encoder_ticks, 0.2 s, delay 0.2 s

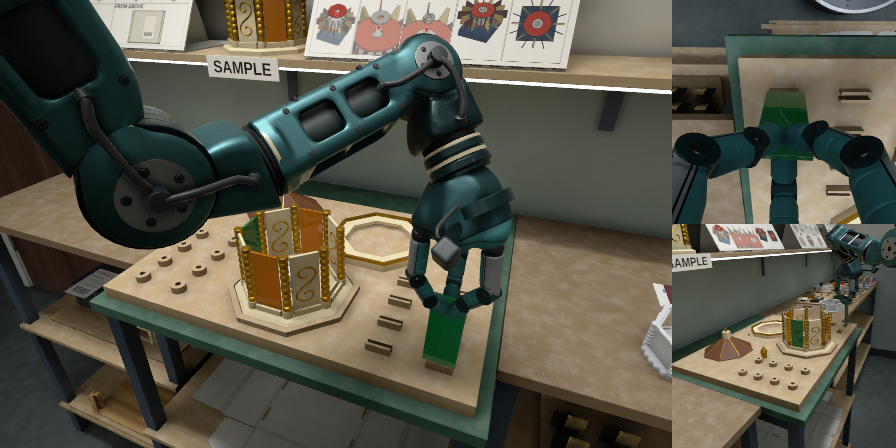R joints 59 13 93 -40 -99 -105, 215 -363 931, 0 0 -100, 80 60 0, 3, tips 0 -9 152, 6 4 152, -11 6 153. Torso joints 811. Base. Camera -156 -240 1242, 87 1 -49, 0 -100 -1
2720,2198,3110,1588,923,852,3,0,-9,152,6,4,152,-11,6,153,811,0,0,2048

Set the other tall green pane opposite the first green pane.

2693,2166,3206,1618,951,722,0,0,-5,149,-1,0,148,-1,1,148,811,0,0,2048
